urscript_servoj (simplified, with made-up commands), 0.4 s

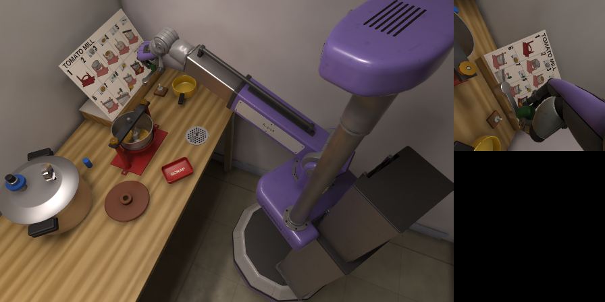R joints -25 107 168 -7 -63 -28, 745 295 281, 32 -29 -90, 71 71 2, 20, tips 15 29 121, 24 64 123, 6 64 122, -8 28 65, -17 31 56. Torso joints 600. Base. Camera -187 559 1069, 45 -31 -84, -55 -84 2
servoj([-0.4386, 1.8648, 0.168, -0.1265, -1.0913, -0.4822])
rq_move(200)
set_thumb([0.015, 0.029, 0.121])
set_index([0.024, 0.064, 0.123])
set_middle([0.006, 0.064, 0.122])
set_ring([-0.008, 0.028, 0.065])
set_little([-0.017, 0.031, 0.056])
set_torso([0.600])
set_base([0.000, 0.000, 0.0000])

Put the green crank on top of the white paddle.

servoj([-0.5915, 1.8798, 0.151, -0.1815, -1.1251, -0.3779])
rq_move(241)
set_thumb([0.018, 0.056, 0.109])
set_index([0.022, 0.049, 0.119])
set_middle([0.005, 0.050, 0.116])
set_ring([-0.008, 0.028, 0.063])
set_little([-0.016, 0.030, 0.057])
set_base([0.000, 0.000, 0.0003])
